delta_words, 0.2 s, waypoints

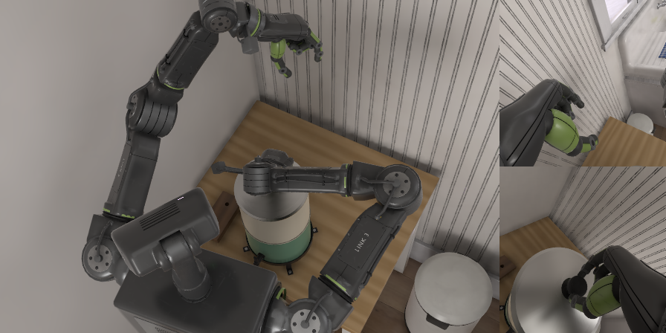R -91 1398 778, 0 100 0, 28 0 96, 16, tips 18 25 124, 19 67 125, 6 45 63, -10 43 56, -22 41 51. L 0 1022 829, 23 96 -14, -91 17 -38, 33, tips 15 -14 124, 15 -80 126, 6 -43 74, -10 -40 66, -21 -39 60. Base. Camera 1771, -9 86 50, 99 10 0

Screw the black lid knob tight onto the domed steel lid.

R left 1 down 6 cw 7 close 15t506530490i501473489m500499501r500500500l500500500 L right 0 close 1t500500500i500500500m500500499r500500499l500500500 B500500500
